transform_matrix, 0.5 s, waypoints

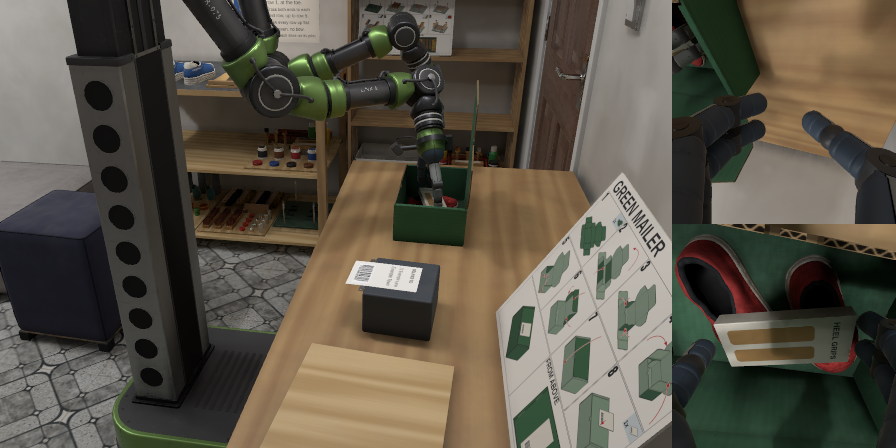R 571 1 858, 9 2 -100, -23 97 0, 109, tips 0 -63 146, 12 63 147, -12 63 147. L 572 235 956, 34 -40 -85, 28 91 -31, 27, tips 0 23 146, 12 -21 146, -12 -21 147. Base. Camera 581 -1217 1378, -17 88 -44, 98 18 -1
right matrix: -0.969 -0.228 0.090 0.571 -0.228 0.974 0.016 0.001 -0.092 -0.005 -0.996 0.858; gripper: 0.109; thumb: 0.000 -0.063 0.146; index: 0.012 0.063 0.147; middle: -0.012 0.063 0.147
left matrix: -0.896 0.281 0.344 0.572 0.132 0.908 -0.398 0.235 -0.424 -0.311 -0.850 0.956; gripper: 0.027; thumb: 0.000 0.023 0.146; index: 0.012 -0.021 0.146; middle: -0.012 -0.021 0.147
base: 0.000 0.000 0.000

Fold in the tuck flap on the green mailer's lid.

right matrix: -0.969 -0.228 0.090 0.571 -0.228 0.974 0.017 0.002 -0.092 -0.004 -0.996 0.896; thumb: 0.000 -0.064 0.146
left index: 0.012 -0.022 0.147; middle: -0.012 -0.022 0.147
